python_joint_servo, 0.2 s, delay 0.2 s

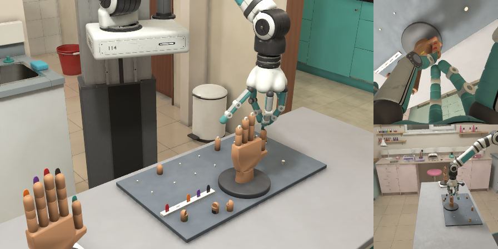R joints -26 44 84 0 51 6, 616 271 192, 0 0 -100, 94 34 0, 6, tips 0 -10 147, 113 -36 129, 7 9 147, -7 9 147, -113 -37 129. Torso joints 792. Base. Camera 1578 -270 685, -86 29 -43, 32 95 1
arm.servo_j([-0.451, 0.769, 1.470, 0.003, 0.898, 0.104])
arm.gripper.move(0.006)
arm.move_thumb(0.000, -0.010, 0.147)
arm.move_index(0.113, -0.036, 0.129)
arm.move_middle(0.007, 0.009, 0.147)
arm.move_ring(-0.007, 0.009, 0.147)
arm.move_little(-0.113, -0.037, 0.129)
torso.move(0.792)
base.move(0.000, 0.000, 0.000)

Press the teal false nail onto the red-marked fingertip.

arm.servo_j([-0.451, 0.774, 1.467, 0.002, 0.895, 0.105])
arm.gripper.move(0.000)
arm.move_thumb(0.000, -0.006, 0.146)
arm.move_index(0.112, -0.036, 0.129)
arm.move_middle(0.002, 0.002, 0.149)
arm.move_ring(-0.002, 0.004, 0.149)
arm.move_little(-0.112, -0.036, 0.129)
